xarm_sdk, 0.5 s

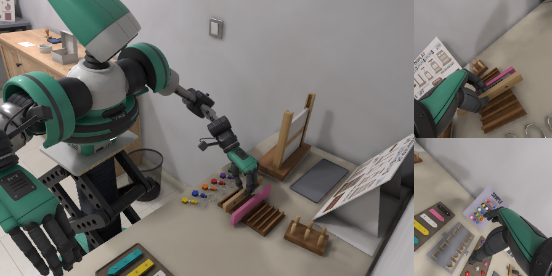R 415 -435 316, 0 0 -100, 100 0 0, 96, tips 15 -12 123, 21 106 124, 4 106 125, -13 107 122, -28 104 102. L 517 148 69, 20 -5 -98, -96 19 -21, 6, tips 15 -36 124, 23 -58 125, 7 -57 125, -10 -42 56, -22 -42 51. Base. Camera 793 -609 738, -42 74 -52, 85 53 6
right.set_servo_cartesian([415.0, -435.2, 316.1, -179.9, 0.0, 90.0])
right.set_gripper_position(850)
right.move_thumb(14.9, -12.0, 123.1)
right.move_index(21.1, 105.6, 124.2)
right.move_middle(4.0, 106.3, 125.3)
right.move_ring(-12.5, 106.7, 121.6)
right.move_little(-28.1, 104.4, 102.2)
left.set_servo_cartesian([516.9, 147.6, 68.8, -168.1, -0.4, -101.3])
left.set_gripper_position(56)
left.move_thumb(15.3, -36.1, 123.7)
left.move_index(23.1, -57.5, 124.8)
left.move_middle(6.8, -57.4, 124.7)
left.move_ring(-9.7, -42.3, 56.2)
left.move_little(-21.9, -41.7, 50.9)
base.move(0.0, 0.0, 0.0)

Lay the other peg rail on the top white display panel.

right.set_servo_cartesian([414.9, -435.3, 316.2, -180.0, 0.0, 90.0])
left.set_servo_cartesian([542.5, 190.0, 138.0, -168.1, -0.4, -100.8])
left.set_gripper_position(0)
left.move_thumb(18.2, -59.5, 113.6)
left.move_index(21.2, -45.7, 119.9)
left.move_middle(5.6, -45.6, 119.0)
left.move_ring(-9.8, -42.6, 55.9)
left.move_little(-21.6, -41.9, 50.6)
base.move(0.0, -0.1, 0.0)
